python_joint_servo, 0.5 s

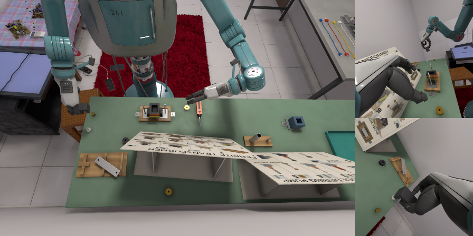R joints 22 16 -19 128 0 -108 11, 439 -226 957, -3 -24 -97, 100 7 -5, 16, tips 16 24 124, 16 66 125, 6 45 63. L joints 29 41 -11 85 104 -87 -44, 437 242 970, -26 -50 -83, -47 81 -34, 72, tips 15 -3 125, 23 -90 126, 6 -90 126. Torso joints 349. Base. Camera 794 88 1558, -42 10 -90, 11 99 6
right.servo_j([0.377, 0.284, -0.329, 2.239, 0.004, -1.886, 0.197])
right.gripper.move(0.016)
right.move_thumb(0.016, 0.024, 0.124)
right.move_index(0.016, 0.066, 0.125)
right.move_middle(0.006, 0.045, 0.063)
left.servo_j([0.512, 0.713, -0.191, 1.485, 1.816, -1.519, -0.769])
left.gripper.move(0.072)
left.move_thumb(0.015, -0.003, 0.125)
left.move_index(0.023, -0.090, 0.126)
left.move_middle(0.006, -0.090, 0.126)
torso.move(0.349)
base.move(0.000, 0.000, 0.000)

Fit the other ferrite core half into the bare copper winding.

right.servo_j([0.787, 0.193, -0.787, 2.001, 0.260, -2.015, 0.608])
right.gripper.move(0.001)
right.move_thumb(0.018, 0.037, 0.121)
right.move_index(0.017, 0.054, 0.122)
right.move_middle(0.007, 0.045, 0.063)
left.servo_j([0.510, 0.714, -0.189, 1.485, 1.818, -1.519, -0.770])
left.move_thumb(0.015, -0.004, 0.125)
